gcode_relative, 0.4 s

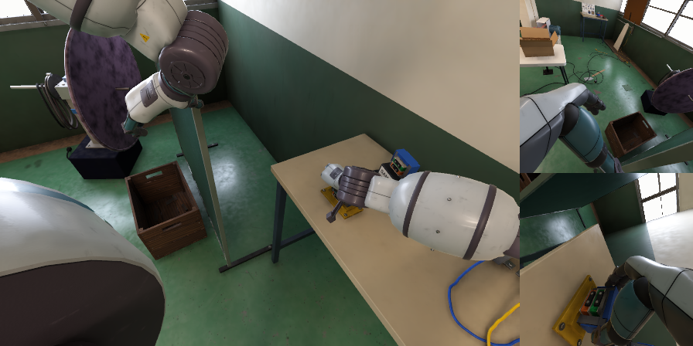R 704 105 73, 53 -30 -79, 48 88 -1, 84, tips 21 8 153, 30 112 155, 7 113 154. L 403 496 376, 53 39 -75, 76 -61 23, 119, tips 21 13 152, 30 -130 154, 6 -130 154. Base. Camera 117 45 684, 58 39 -72, 56 -83 0

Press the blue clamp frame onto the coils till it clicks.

T1 G91 G1 X-0.4 Y-0.5 Z-1.8 A0.0 B0.0 C0.0 S87.4
T1 M100 (thumb) 0.7 -22.6 1.0
T1 M100 (index) 0.0 15.2 -0.1
T1 M100 (middle) 0.2 8.1 0.1
